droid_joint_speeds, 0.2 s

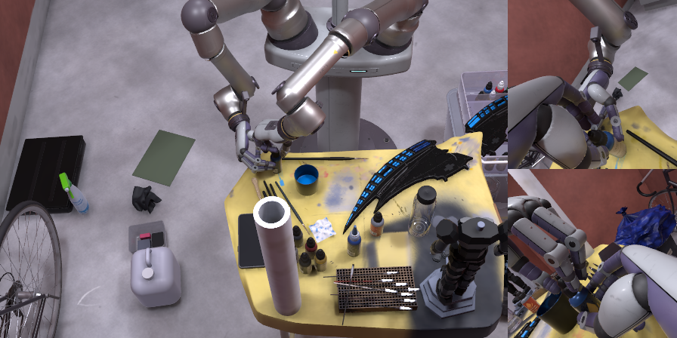R joints 11 51 134 -39 -73 57, 548 -123 49, 30 92 -26, 95 -30 5, 23, tips 17 31 136, 24 71 138, 5 70 137, -11 27 71. L joints -29 67 41 19 75 -85, 548 -115 101, 1 0 -100, 34 94 1, 33, tips 17 -26 137, 25 -76 138, 5 -76 137, -11 -31 88. Camera 1478 159 1423, -53 -20 -82, -19 98 -11

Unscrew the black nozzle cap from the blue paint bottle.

[0.00, 0.00, 0.00, 0.00, 0.00, 0.00, 0.92, 0.000, 0.000, 0.000, 0.000, 0.000, 0.000, 0.000, 0.000, 0.000, 0.000, 0.000, 0.000, 0.01, 0.11, -0.13, 0.00, 0.12, -0.11, 0.73, 0.000, -0.007, 0.002, -0.001, -0.006, 0.003, 0.000, 0.002, -0.001, 0.000, -0.003, -0.003]
